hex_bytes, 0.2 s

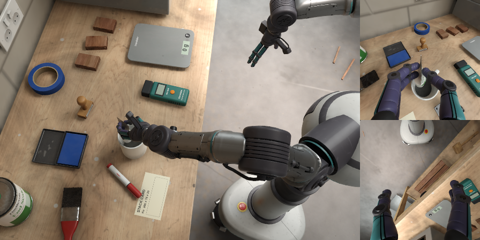R 272 769 590, 0 100 0, -80 0 -60, 83, tips 0 -50 96, 8 49 97, -8 49 97. L -112 772 360, -64 58 51, 65 5 76, 3, tips 0 8 95, 8 -6 97, -8 -6 97. Camera 1848, 3 90 44, 100 -4 0

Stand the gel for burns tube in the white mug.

8008008008008008000008008008008008008008008008006C782F8D07E9801810FFF800800800800800800800800800
